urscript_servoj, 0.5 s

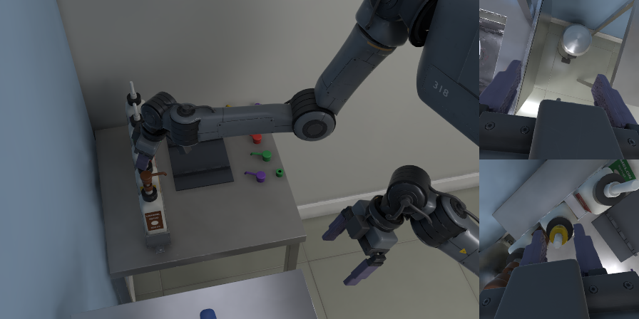R joints 20 7 33 72 38 -72 -20, 482 -579 1004, 18 -23 -96, -79 -61 0, 38. L joints 12 19 -57 132 -1 -100 45, 350 -3 1185, 47 -15 -87, -30 -96 0, 94. Torso joints 687. Base. Camera 864 371 2243, -36 -51 -78, -81 58 0
servoj([0.3537, 0.1161, 0.5743, 1.2553, 0.6706, -1.2613, -0.3561]) # right
rq_move(153) # right
servoj([0.2046, 0.3238, -0.9977, 2.2956, -0.0221, -1.7427, 0.7821]) # left
rq_move(0) # left
set_torso([0.687])
set_base([0.000, 0.000, 0.0000])

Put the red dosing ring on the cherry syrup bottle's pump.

servoj([0.1969, 0.0840, 0.5695, 1.4928, 0.7252, -1.3714, -0.4071]) # right
